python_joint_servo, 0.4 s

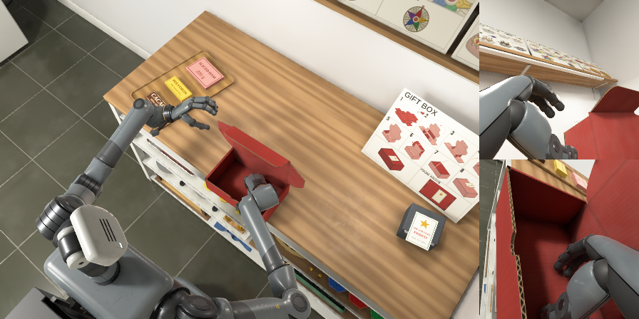R joints 38 44 -58 102 49 -49 13, 563 -46 839, -1 2 -100, 66 75 1, 55, tips 17 11 124, 27 82 125, 6 83 125, -16 83 121. L joints 19 32 4 83 129 -56 -57, 639 189 1040, 28 -90 -32, -51 15 -85, 55, tips 16 -11 123, 27 -82 125, 6 -82 124, -16 -82 121. Torso joints 682. Base. Camera 57 -406 2245, 37 30 -88, 58 -81 -3
right.servo_j([0.665, 0.764, -1.011, 1.784, 0.849, -0.850, 0.234])
right.gripper.move(0.055)
right.move_thumb(0.017, 0.011, 0.124)
right.move_index(0.027, 0.082, 0.125)
right.move_middle(0.006, 0.083, 0.125)
right.move_ring(-0.016, 0.083, 0.121)
left.servo_j([0.336, 0.564, 0.063, 1.441, 2.259, -0.983, -0.997])
left.gripper.move(0.055)
left.move_thumb(0.016, -0.011, 0.123)
left.move_index(0.027, -0.082, 0.125)
left.move_middle(0.006, -0.082, 0.124)
left.move_ring(-0.016, -0.082, 0.121)
torso.move(0.682)
base.move(0.000, 0.000, 0.000)

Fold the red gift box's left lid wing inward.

right.servo_j([0.658, 0.755, -1.022, 1.758, 0.858, -0.838, 0.222])
right.gripper.move(0.039)
right.move_thumb(0.017, 0.019, 0.124)
right.move_index(0.027, 0.077, 0.125)
right.move_middle(0.006, 0.080, 0.125)
left.servo_j([0.371, 0.708, -0.081, 1.463, 2.195, -0.805, -0.654])
left.move_ring(-0.016, -0.083, 0.121)
torso.move(0.681)
